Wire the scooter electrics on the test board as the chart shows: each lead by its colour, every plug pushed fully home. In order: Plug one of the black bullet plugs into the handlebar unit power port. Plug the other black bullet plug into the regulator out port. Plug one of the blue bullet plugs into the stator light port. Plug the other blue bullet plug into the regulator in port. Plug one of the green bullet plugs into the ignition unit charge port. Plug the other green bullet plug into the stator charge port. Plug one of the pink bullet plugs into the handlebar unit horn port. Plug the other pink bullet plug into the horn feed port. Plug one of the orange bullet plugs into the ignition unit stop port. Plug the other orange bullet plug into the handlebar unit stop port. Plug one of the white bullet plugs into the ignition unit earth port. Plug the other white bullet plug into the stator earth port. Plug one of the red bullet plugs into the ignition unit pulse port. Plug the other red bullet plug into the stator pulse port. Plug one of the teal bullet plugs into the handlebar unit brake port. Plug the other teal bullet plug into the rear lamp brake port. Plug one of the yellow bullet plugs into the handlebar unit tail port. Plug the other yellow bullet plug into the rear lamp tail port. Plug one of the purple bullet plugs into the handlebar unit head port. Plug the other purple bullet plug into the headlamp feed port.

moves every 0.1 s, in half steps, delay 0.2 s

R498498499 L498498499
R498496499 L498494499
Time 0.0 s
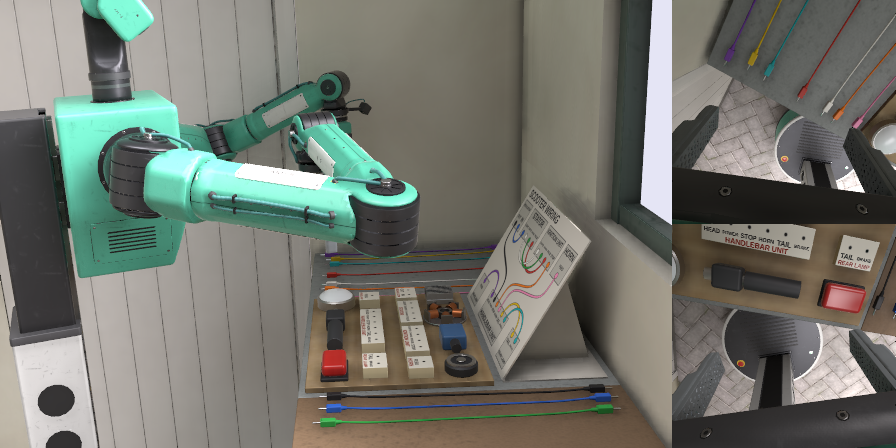C516 R487609613500600500534500406110e513573526 L494603743500600499535500406110e411584765

R498486499e500488500 L498484499e504488499
R500472498e500474500 L500472498e504474499
R500460498e500466500 L497460497e506464499
R498452499e500460502 L497450497e508460498
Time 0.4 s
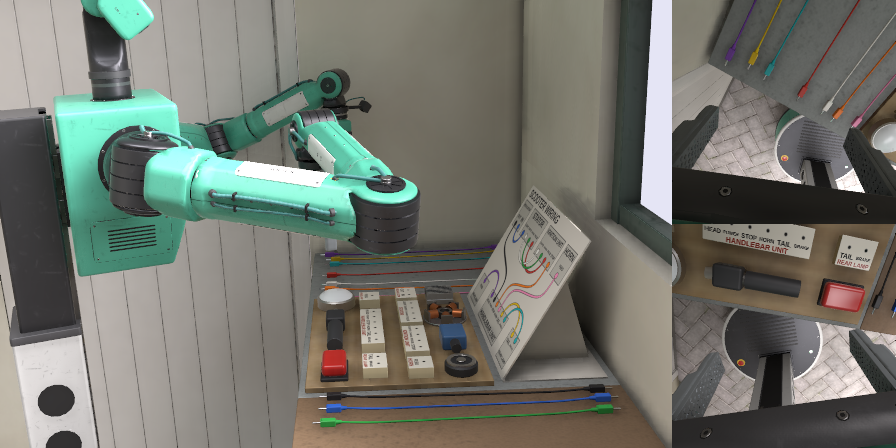C516 R487606613500600500534500406110e513570526 L494599743500600499535499406110e412582765

R498454499e500460502 L498452499e505460497
R498456499e500460500 L498456499e505458497
R498456499e500458500 L498456499e504456499
R498458499e500460500 L500458498e504460499
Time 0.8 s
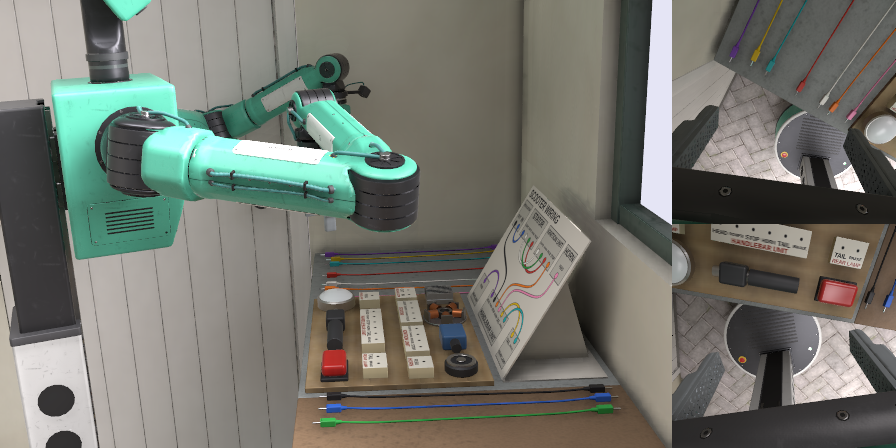C516 R487596613500600500534500406110e513561526 L494590743500600499535499406110e412573765

R498462499e500464500 L498462499e503464497
R500458498e500460500 L498456499e503460497
R500456498e500458498 L498454499e504456499
R497456497e500460500 L497456497e506458499
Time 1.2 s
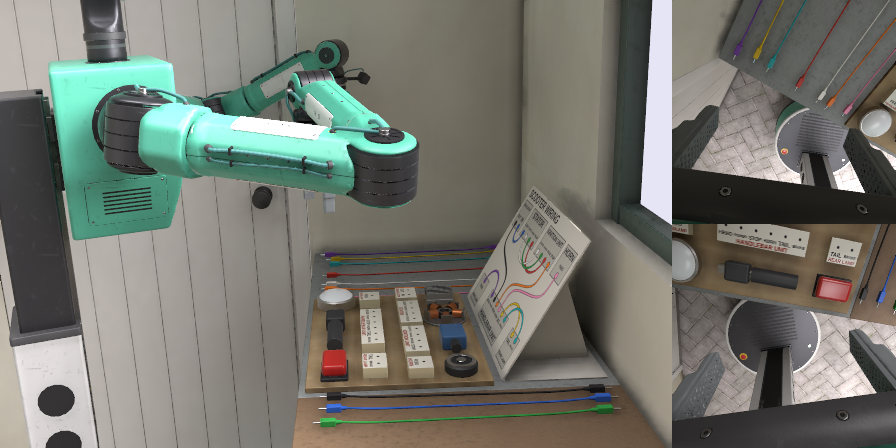C516 R487588613500600500534500406110e513554527 L494582743500600499535499406110e412566765

R497460497e500462500 L497460497e506462499
R498464499e500466500 L500464498e505466497
R498462499e500464500 L500460498e503462497
R498458499e500460500 L498456499e503458497
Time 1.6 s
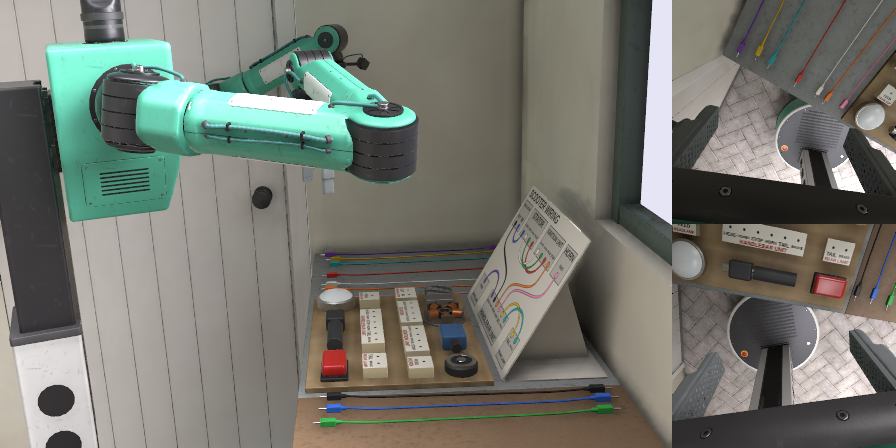C516 R487578613500600500534500406110e513543526 L494572743500600499535499406110e412555765

R498458499e500460500 L498458499e502458500
R498466499e500466498 L497468497e501464498
R498480499e500476498 L497478497e501476498
R500492498
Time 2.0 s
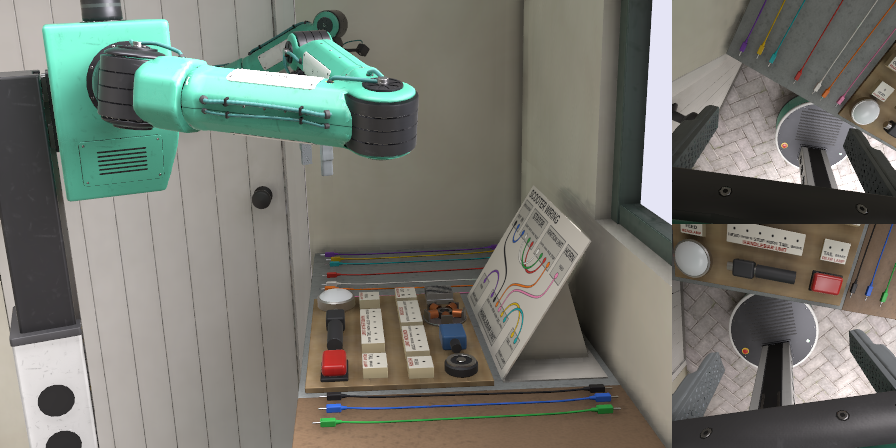C516 R487570613500600500534500406110e513535526 L494564743500600499535499406110e412546765

hold
hold
hold
L498496499
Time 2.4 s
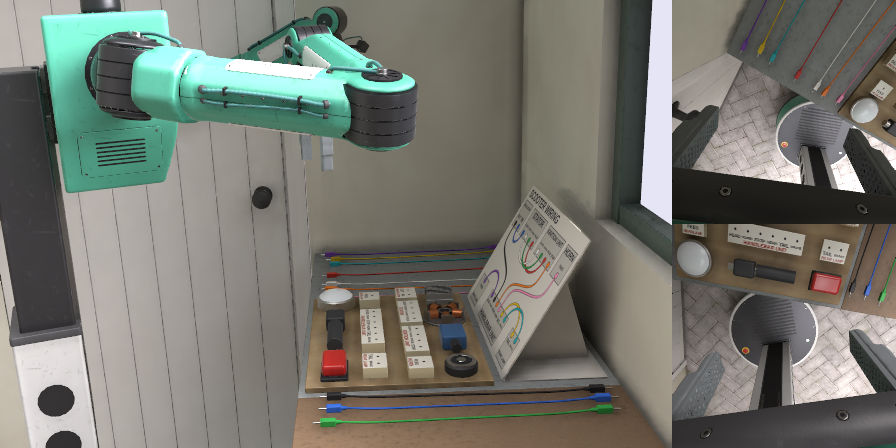C516 R487570613500600500534500406110e513533526 L494563743499600499535499406110e411545765

B500500499
B501500493
B501500482
B502501470
B503501460
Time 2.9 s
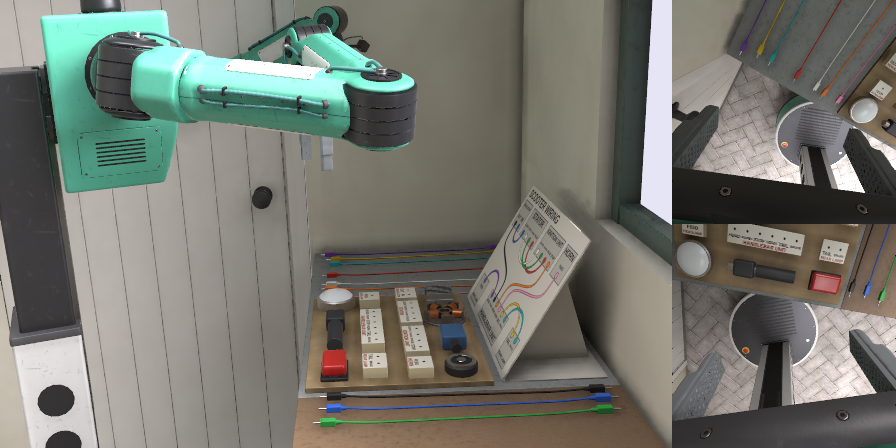C516 R487569612500600500533500406110e511533523 L496563741500600499533499406110e416545764

B504501450
B505501442
B505502434
B506502428
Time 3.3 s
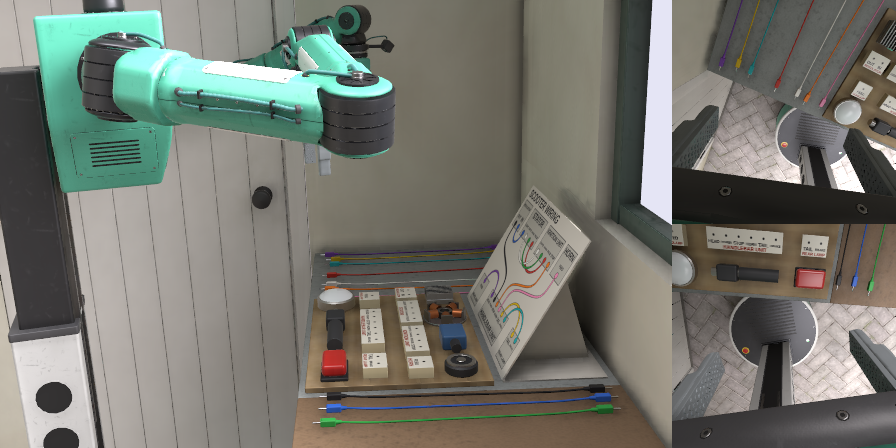C516 R488569598500600500520500402110e498533506 L513563726499600499521499402110e439545759

B506501424
B506501422
B506502421
B506502422
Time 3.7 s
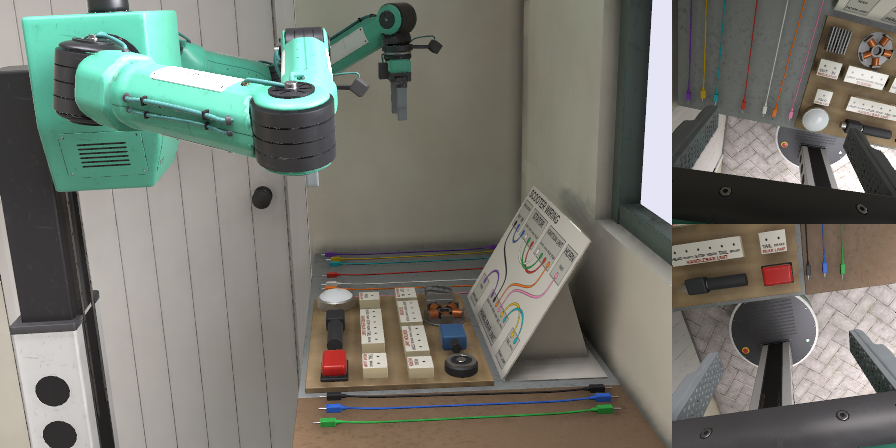C516 R485569577500600500499500400110e474533484 L537563696499600499499499400110e473545743

B506501425
B506501430
B505502436
B504501443
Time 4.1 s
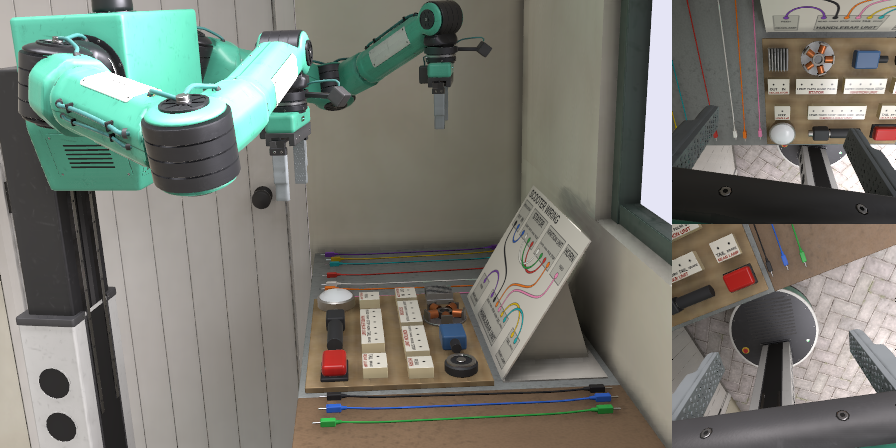C516 R477569555500600501476500403110e446533467 L555563659499600500476499403110e502545721

B504501452
B503501462
B502501472
B501500484
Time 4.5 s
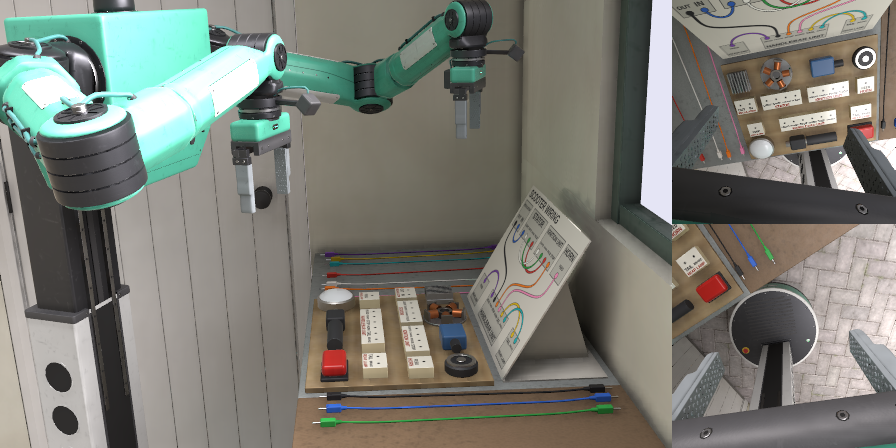C516 R468569541500600501460501408110e425533460 L562563631499600500461500408110e519545702

hold
hold
hold
hold
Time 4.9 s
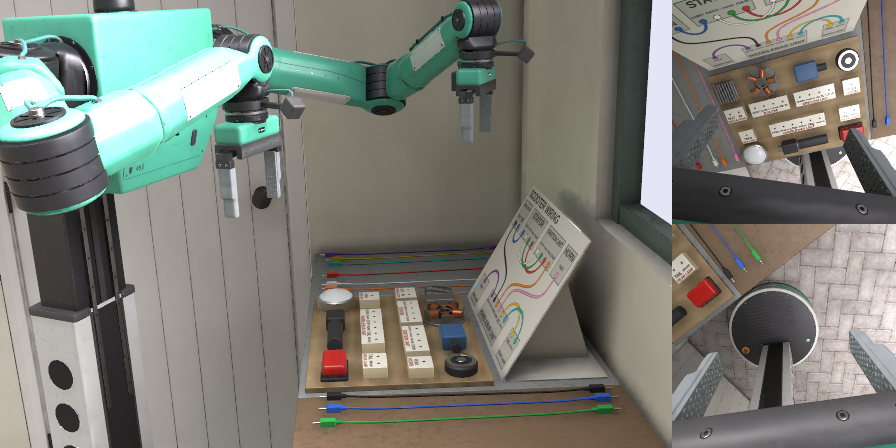C516 R465569538500600501457501410110e421533459 L563563624499600500457500410110e522545698

hold
hold
R498500484 L490508492500498502500e503492497
R499500463 L480520485500496506500e504488499
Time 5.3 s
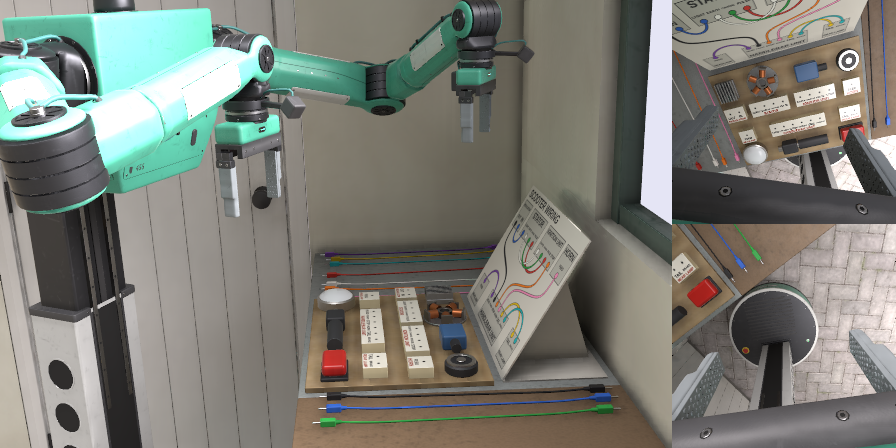C516 R466569538500600500457500410110e421533459 L563563624499600500457499410110e521545699

R500504434 L466536473501496510500e505490495
R500508411 L455550460502494516500e507490488
R499512399 L443566446501490520500e511480485
R502514401500498500500 L438578441502488522460e513480478
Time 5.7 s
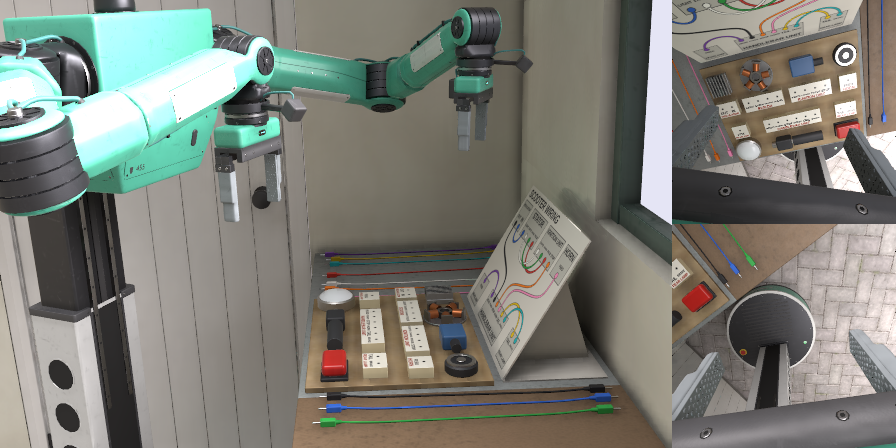C516 R466570530500600500457500410110e414533456 L560568621495600500459498409110e522543699

R502512425 L436582442502488524460e512506464
R501508454 L436582442502488526460e509534452
R499502480 L436584442502488526460
L436584442504490524467
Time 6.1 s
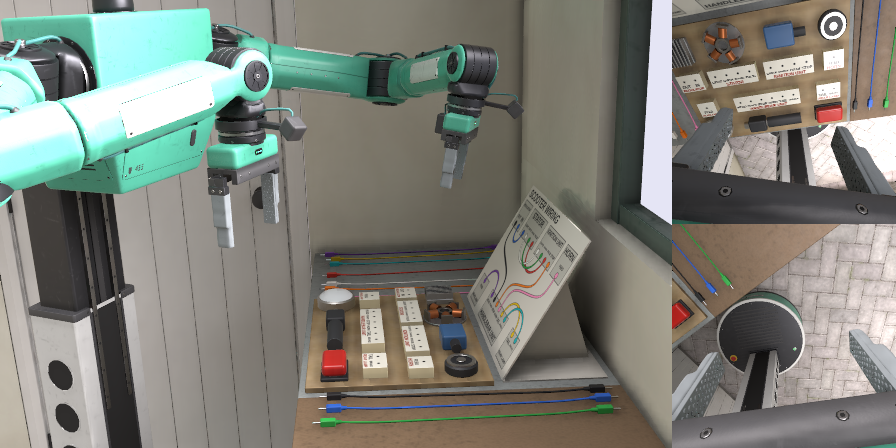C516 R466573509500600501458501409110e396533451 L545586607476597501469493405065e524544692

L433584441504490524500
R499498502 L433584441504490524500
L434582442504488524500
L434582442506488523500
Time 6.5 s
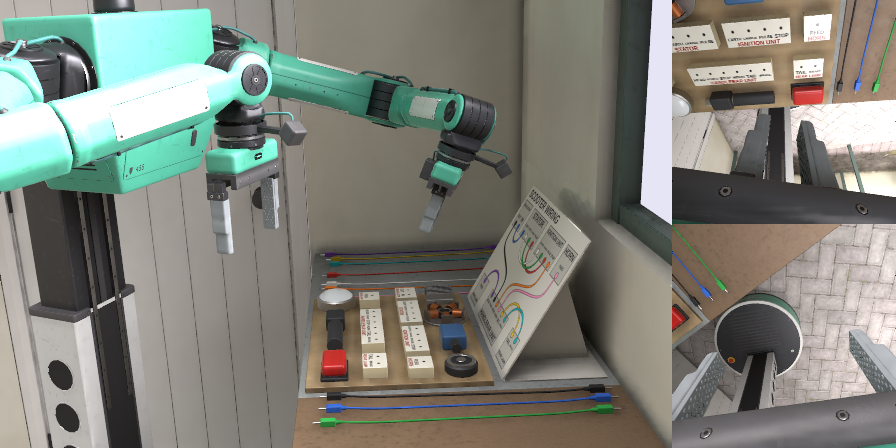C516 R467573507500600500458500409110e395533451 L533603596460592502477492403024e524553683

L436584442506490523500
L436584442506492525500e478552429
L436584444506490525500e475550426
L439586445508490523500
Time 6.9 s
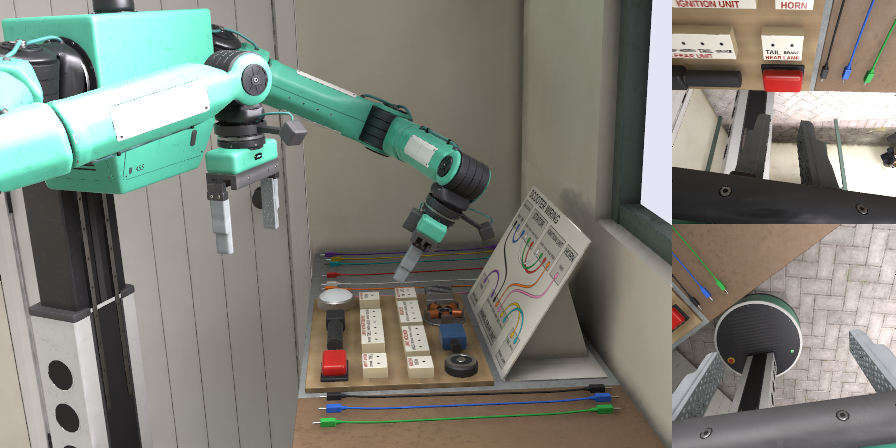C516 R467573507500600500458500409110e395533451 L519621583444583502486493401024e521566670

L440586451507492521500
L444584458507492519500
L453576471504494516500
L463562483502496510500
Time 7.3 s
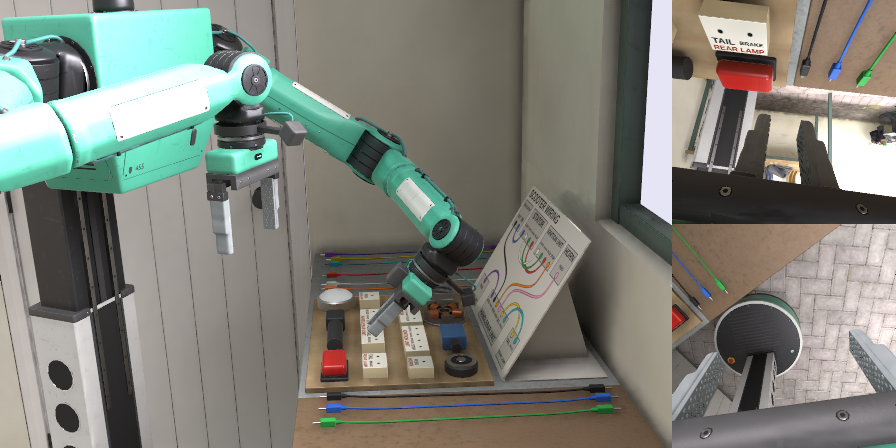C516 R467574507500600500458500409110e395532451 L504642570428569503495498400024e512580651

L473540492501498504500
L483522498
L492510502500500500500
L497502503
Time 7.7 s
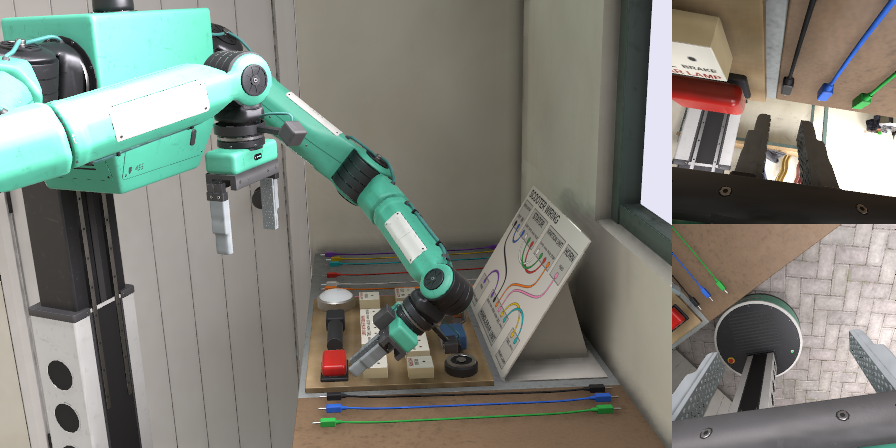C516 R466574507500600500458500409110e395532451 L497654566423564502497500400024e507585645

hold
hold
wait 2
R497496505 L499496504
R496496507
